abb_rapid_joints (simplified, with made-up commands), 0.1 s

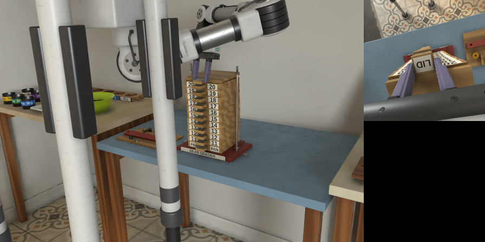R joints 65 105 -82 122 121 -95 64, 579 -5 299, -26 2 -97, 10 100 0, 35. Torso joints 671. Base. Camera -520 -586 535, 82 49 -30, 51 -86 -4
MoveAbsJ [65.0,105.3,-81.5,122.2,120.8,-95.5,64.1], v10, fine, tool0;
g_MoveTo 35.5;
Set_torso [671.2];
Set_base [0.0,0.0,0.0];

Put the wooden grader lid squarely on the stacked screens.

MoveAbsJ [65.0,105.9,-80.4,121.7,121.9,-96.4,64.0], v50, fine, tool0;
g_MoveTo 0.0;
Set_base [-0.2,0.1,0.0];
